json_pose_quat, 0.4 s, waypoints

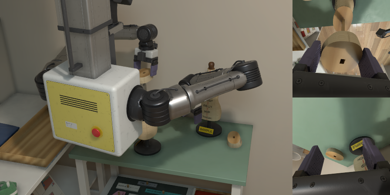R 461 -201 189, 9 -5 -100, 48 88 0, 79. L 409 5 407, -15 2 -99, -11 -99 -1, 76. Base. Camera -1025 -772 1126, 78 42 -46, 46 -89 -4
{"right": {"position": [0.461, -0.201, 0.189], "rotation": [0.048, 0.248, 0.968, -0.013], "gripper": 0.079}, "left": {"position": [0.409, 0.005, 0.407], "rotation": [0.007, -0.996, 0.054, 0.073], "gripper": 0.076}, "base": [0.000, 0.000, 0.000]}

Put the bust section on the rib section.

{"right": {"position": [0.461, -0.200, 0.189]}, "left": {"position": [0.410, 0.005, 0.353], "rotation": [0.011, -0.993, 0.057, 0.107], "gripper": 0.070}}
